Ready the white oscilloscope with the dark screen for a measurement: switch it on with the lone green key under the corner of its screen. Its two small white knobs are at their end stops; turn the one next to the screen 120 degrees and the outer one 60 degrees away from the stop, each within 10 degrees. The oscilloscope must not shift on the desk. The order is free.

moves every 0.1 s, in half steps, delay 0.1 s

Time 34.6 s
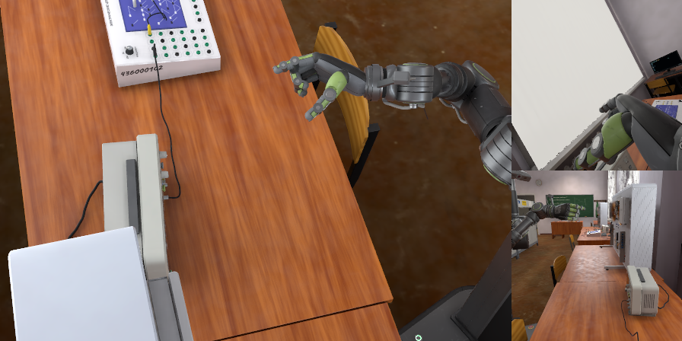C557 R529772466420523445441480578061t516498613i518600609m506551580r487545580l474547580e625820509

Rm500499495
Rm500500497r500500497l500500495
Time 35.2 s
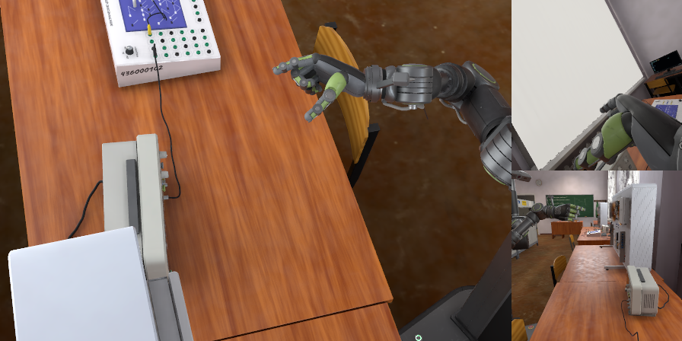C557 R529773466420523445441480578061t516498613i517600609m506550571r488546564l474544558e625820509

R501546498e503546499
R501558498e509552499
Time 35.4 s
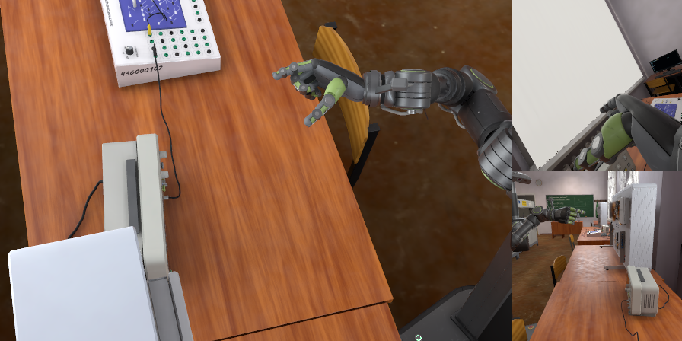C557 R529777466420523445441480578061t516498613i517600609m506550571r488546564l474544558e625824509

R502558496e507554499
R499550497e503550499
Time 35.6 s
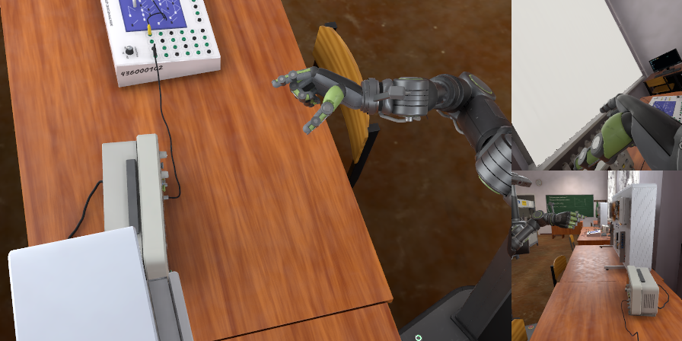C557 R529783466420523445441480578061t516498613i517600609m506550571r488546564l474544558e626829509

R499542497e500544500
R499542497e500544500
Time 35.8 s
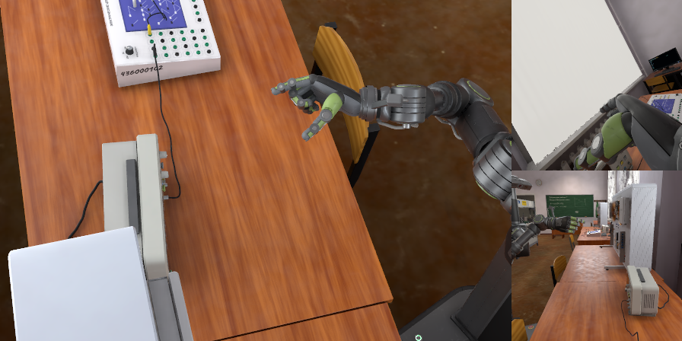C557 R529788466420523445441480578061t516498613i517600609m506550571r488546564l474544558e626834509

R501542498e500544500
R501544498e502544501
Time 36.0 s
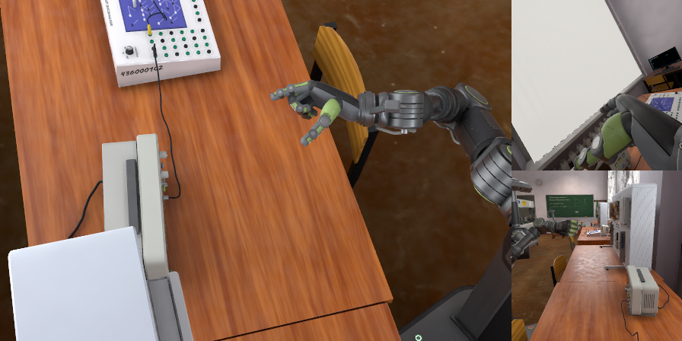C557 R528792466420523445441480578061t516498613i517600609m506550571r488546564l474544558e626838509

R501542498e499544502
R502544496e500548500
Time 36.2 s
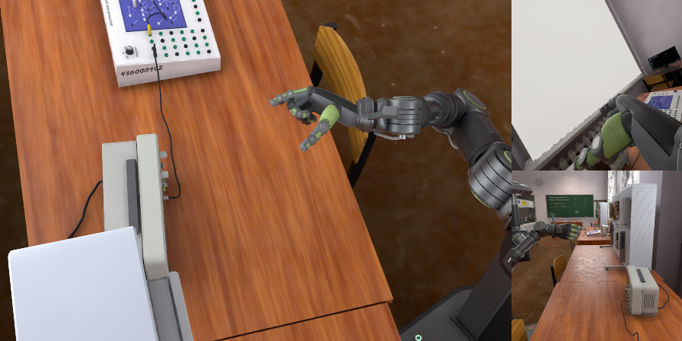C557 R528797466420523445441480578061t516498613i517600609m506550571r488546564l474544558e626842509

R502544496e498546499
R501546498e500546500
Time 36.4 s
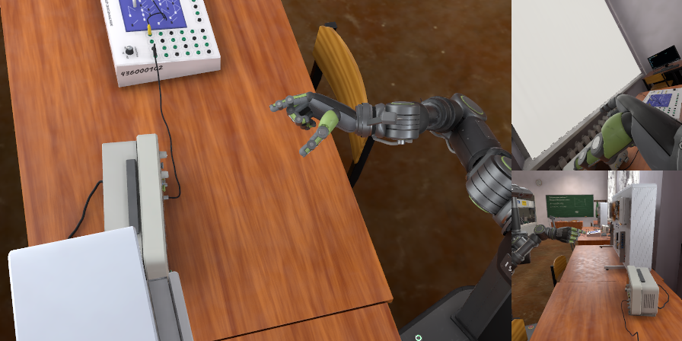C557 R529801466420523445441480578061t516498613i517600609m506550571r488546564l474544558e626847509

R501544498e500546500
R499544497e500546500
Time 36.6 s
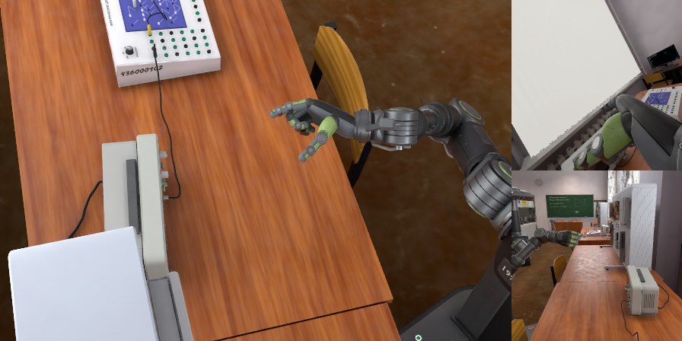C557 R529806466420523445441480578061t516498613i517600609m506550571r488546564l474544558e626851509

R499542497e500544500
R501542498e500544500
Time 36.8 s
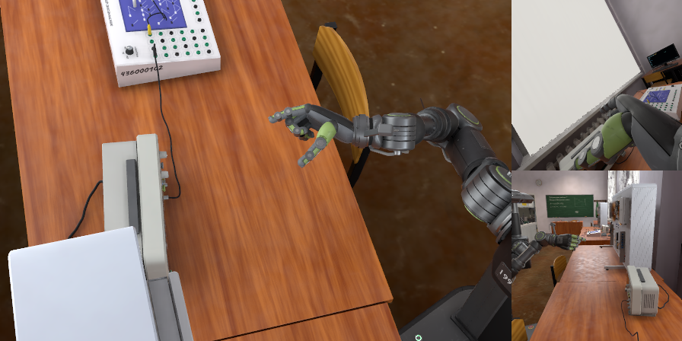C557 R529810466420523445441480578061t516498613i517600609m506550571r488546564l474544558e626855509

R501538498e496542500
R502528496e490538502
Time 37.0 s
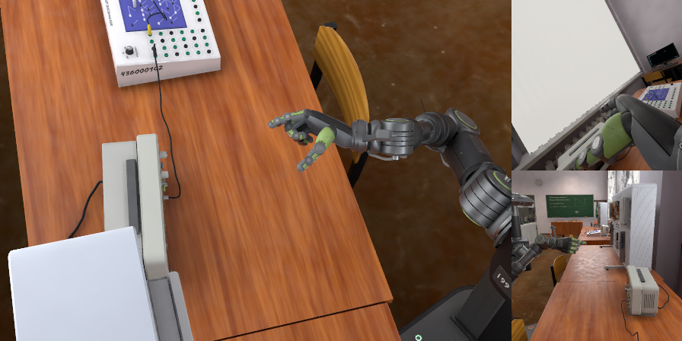C557 R529814466420523445441480578061t516498613i517600609m506550571r488546564l474544558e626860509

R502514496
R501504498
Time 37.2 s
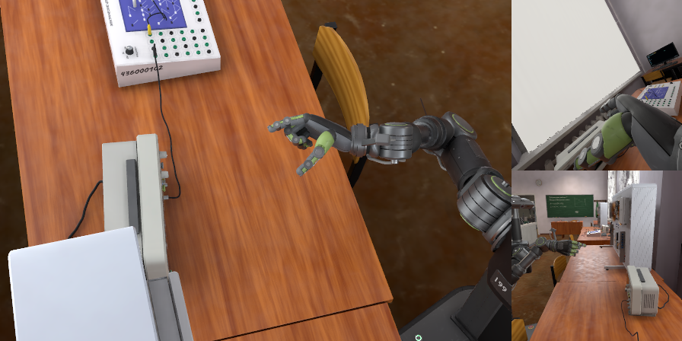C557 R529817466420523445441480578061t516498613i517600609m506550571r488546564l474544558e625864509

hold
hold
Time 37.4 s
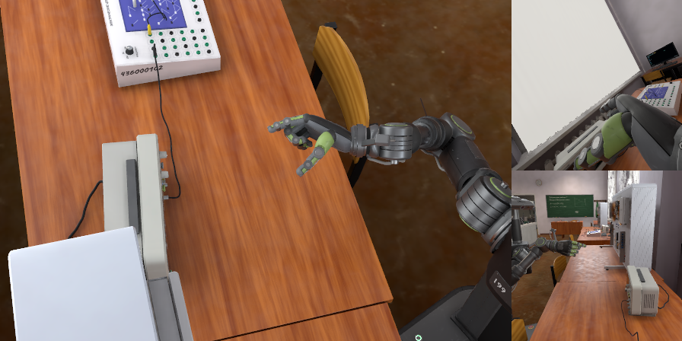C557 R529817466420523445441480578061t516498613i517600609m506550571r488546564l474544558e625864509

hold
R486518503504504502500t500504500i500497501
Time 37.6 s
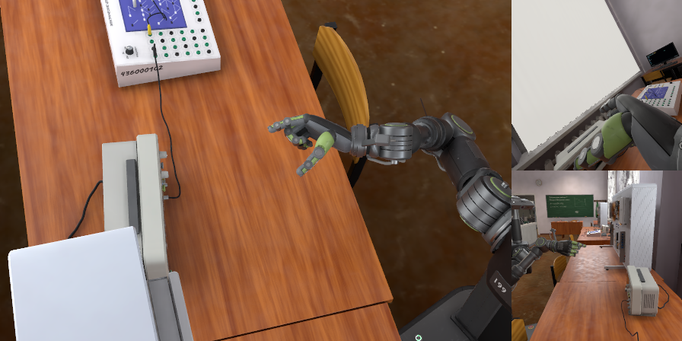C557 R529817466420523445441480578061t516498613i517600609m506550571r488546564l474544558e625864509

R470536509505508504500t500509500i499492503
R449560518508514508500t500512500i499490503
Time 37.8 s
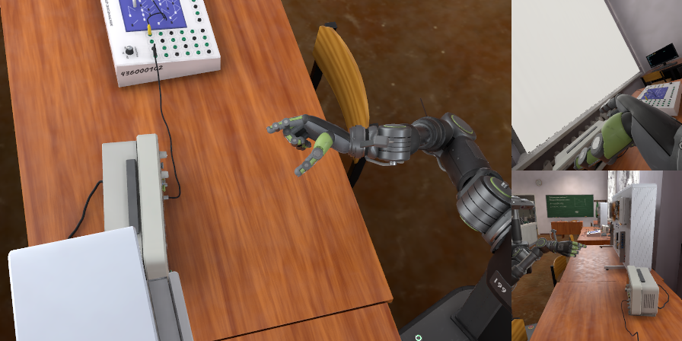C557 R527818466419523447442479579058t516500613i517598609m506550571r488546564l474544558e625864509

R436574523510516508500t500511500
R424584527513518510500t500511500i500492502
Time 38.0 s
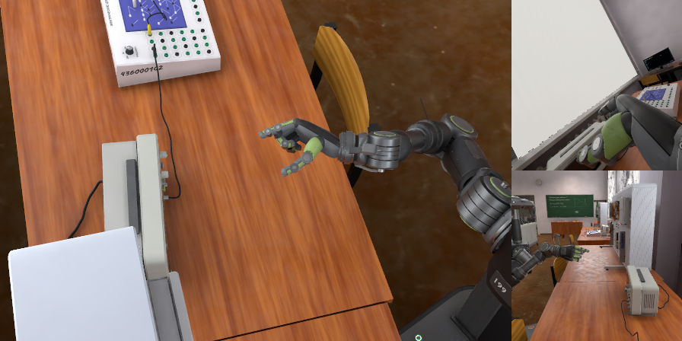C557 R522824469416522451447476581047t516508614i516592611m506550571r488546564l474544558e626865509

R420588526513520510500t500510500i500489502
R418588527514522512500t500509500i501489502
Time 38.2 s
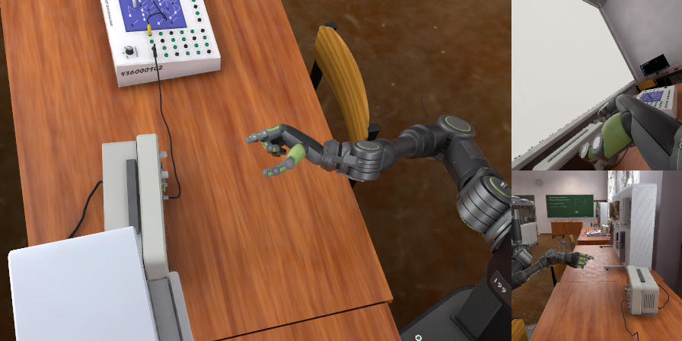C557 R514833472412521457452470583039t516514614i517588612m506550571r488546564l474544558e626865509

R417586524513520512500t500507500i501490501
R412584524513520512500t500506500i500495500e438508483
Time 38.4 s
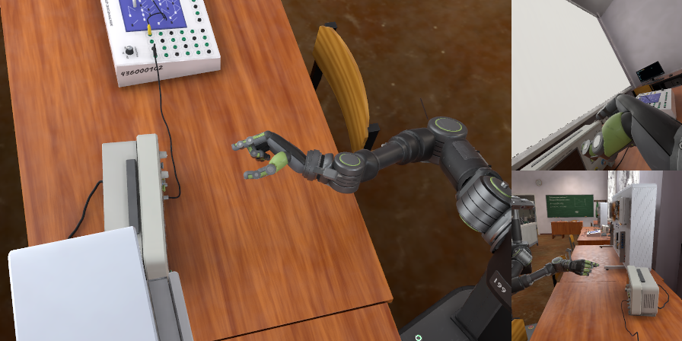C557 R506841475409519464460465585029t516519614i517580613m506550571r488546564l474544558e622866508

R409580521513520510500t500501500i500497500
R410568515513520510500i500499500
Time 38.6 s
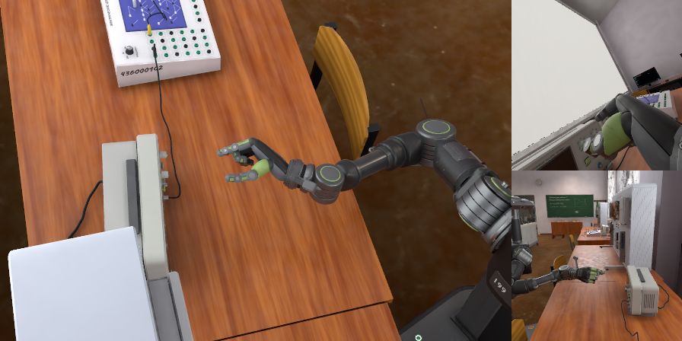C557 R497850477406517471466460585024t516523614i517576613m506550571r488546564l474544558e617867507

R414556508511518509500t500502500
R427540504510516508500
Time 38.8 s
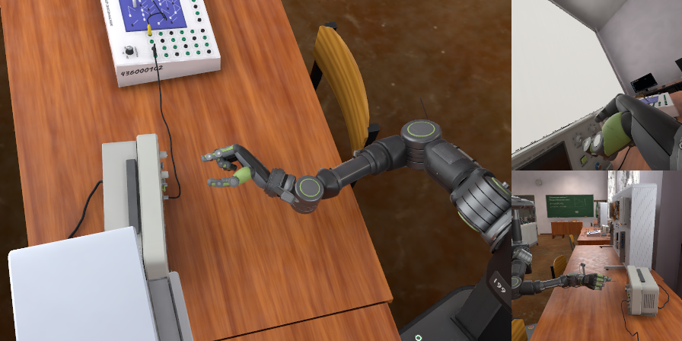C557 R488857478404516477472455585024t516522614i518574613m506550571r488546564l474544558e609865505

R439528501508514508500
R454512501505510504500e437444474
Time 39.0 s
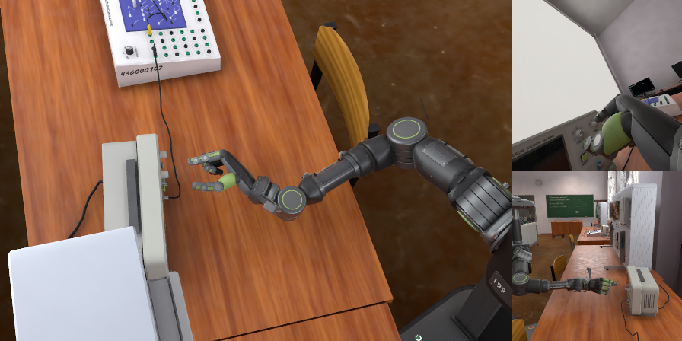C557 R481861479403514482478452585023t516524614i518575613m506550571r488546564l474544558e600861502

R471502503503508503500
R487500501
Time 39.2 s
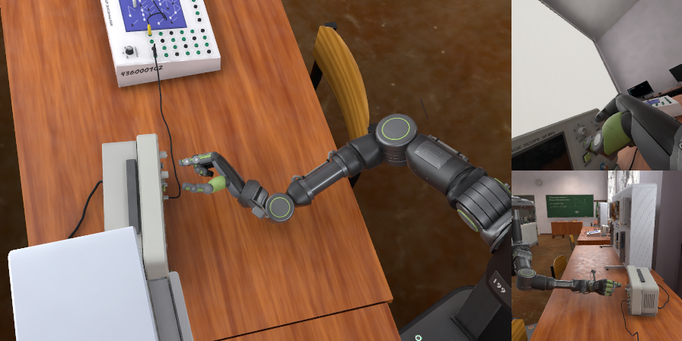C557 R477862479402512485481451585022t516524614i518575613m506550571r488546564l474544558e593855500

R496498500
hold
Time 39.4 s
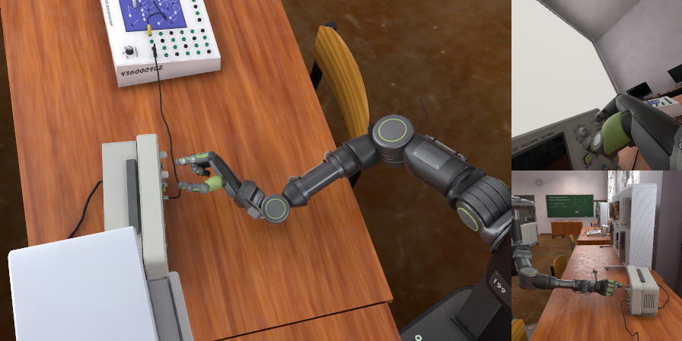C557 R476862479402511487483450585022t516524614i518575613m506550571r488546564l474544558e591853498

hold
hold
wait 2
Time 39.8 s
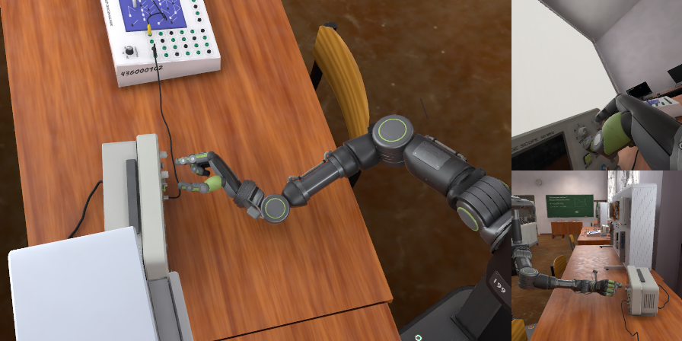C557 R476862479402512487482450585022t516524614i518575613m506550571r488546564l474544558e591853498

R503498497
hold
R503496497
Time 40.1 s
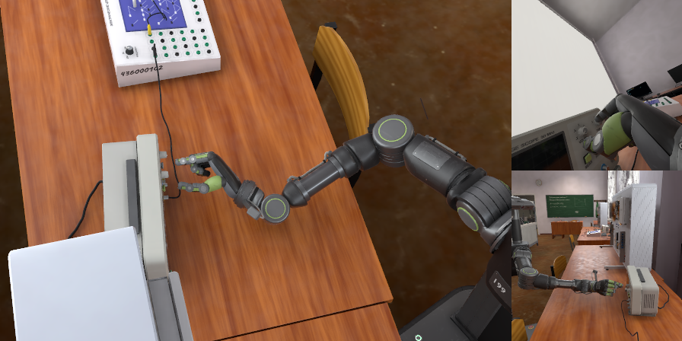C557 R476862479402512487482450585022t516524614i518575613m506550571r488546564l474544558e591853498

hold
hold
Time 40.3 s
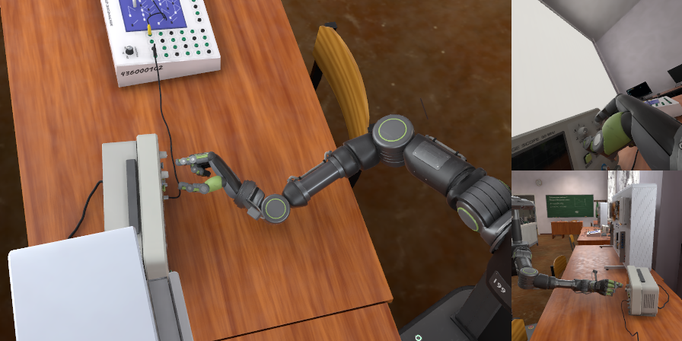C557 R476862479402512487482450585022t516524614i518575613m506550571r488546564l474544558e591853498

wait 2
R503498503
R502496510502502501500
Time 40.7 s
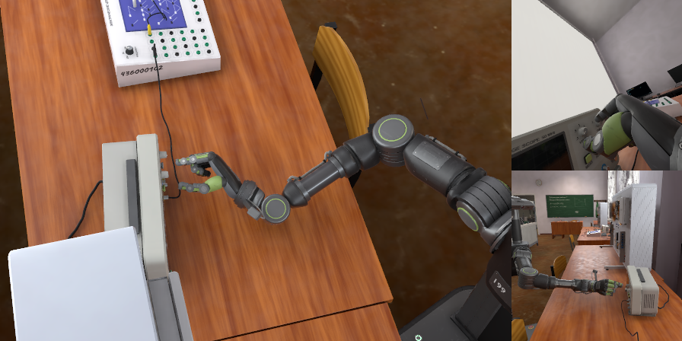C557 R476862479402512487482450585022t516524614i518575613m506550571r488546564l474544558e591853498

R503494519502504501500e500480504
R502490522502504501500e498476504
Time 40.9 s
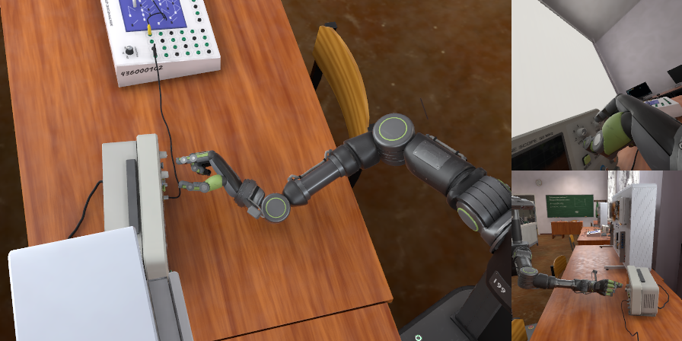C557 R476862480402512487483450585022t516524614i518575613m506550571r488546564l474544558e591852498

R502488520502504501500e498472504
R502488516e495472502
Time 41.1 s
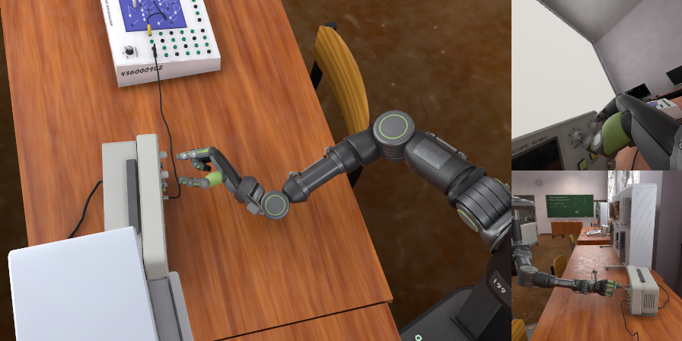C557 R476861483401512489484449585022t516524614i518575613m506550571r488546564l474544558e591850499

R499492508502502501500
R496494498
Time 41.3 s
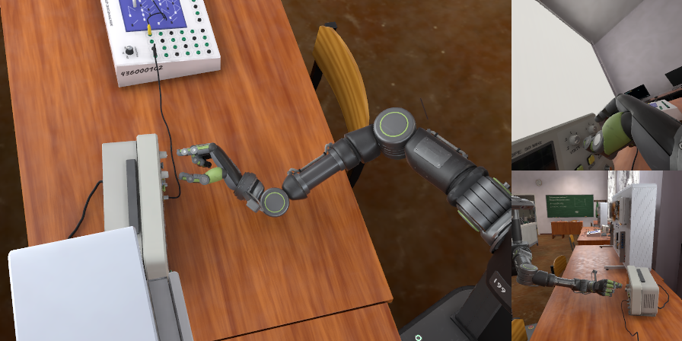C557 R476860484401512489485449585022t516524614i518575613m506550571r488546564l474544558e591848499

R496496490501500503500
R496502483500498500500e486478488
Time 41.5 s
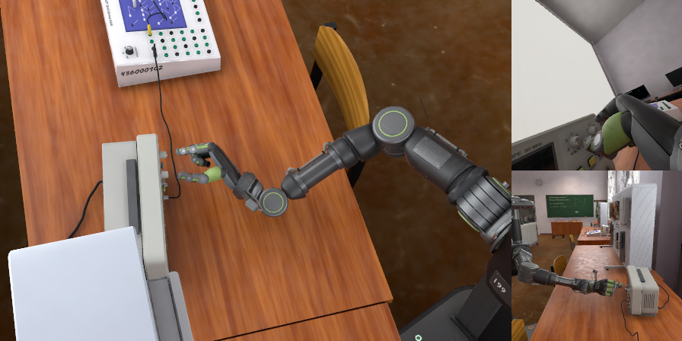C557 R475859484401511490485449585022t516524614i518575613m506550571r488546564l474544558e590845498

R495504476498496499500
R497508477
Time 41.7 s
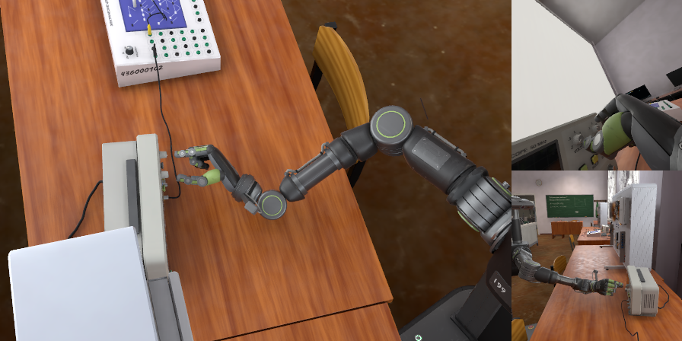C557 R475860482401511489485449584022t516524614i518575613m506550571r488546564l474544558e588843497

R498506480498496499500
R500508485
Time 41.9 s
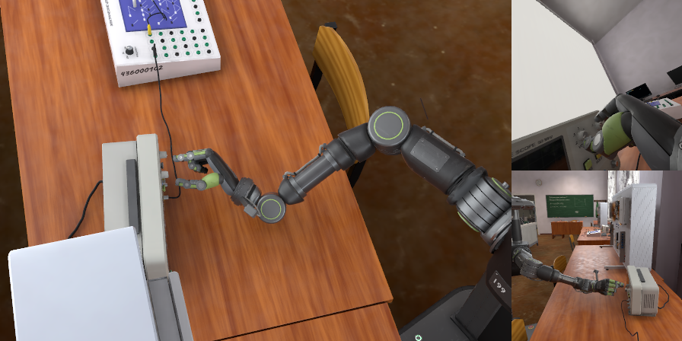C557 R474861480401511488484449585022t516524614i518575613m506550571r488546564l474544558e586840495

hold
hold
